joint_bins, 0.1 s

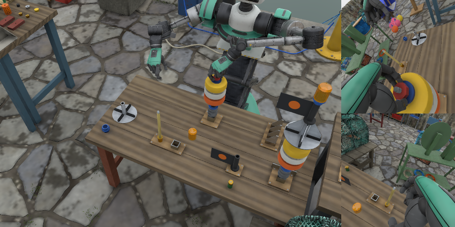R joints 72 48 -29 92 69 -85 28, 610 -243 411, -3 33 -94, 100 9 0, 39, tips 15 10 115, 15 84 116, 6 43 74, -10 40 66, -22 40 59. L joints 134 39 -111 118 92 -47 33, 459 -3 360, 1 1 -100, -66 75 0, 32, tips 14 -22 124, 24 -69 125, 6 -68 125, -10 -42 56, -22 -42 51. Torso joints 191. Base. Camera 1692 352 1523, -58 -30 -76, -44 90 -2

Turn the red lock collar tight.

127 128 128 128 128 129 128 104 128 128 128 128 128 128 128 128 128 128 128 128 128 128 128 114 129 139 116 153 121 73 45 128 128 128 128 128 128 128 128 128 128 128 128 128 128 128 129 128 128 128
